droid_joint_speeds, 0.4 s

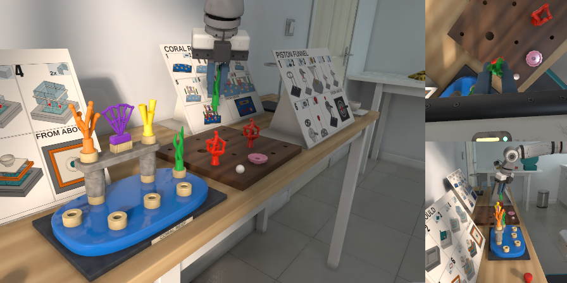R joints -2 10 91 -13 68 49, 584 -28 1044, 23 -20 -95, -69 -73 -1, 13. Torso joints 326. Base. Camera 164 491 1161, 60 -73 -34, -77 -64 4

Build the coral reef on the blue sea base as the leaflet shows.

[-0.49, -0.41, 0.48, -0.09, 0.06, 0.51, 1.00, 0.000, 0.000, 0.000, 0.000]
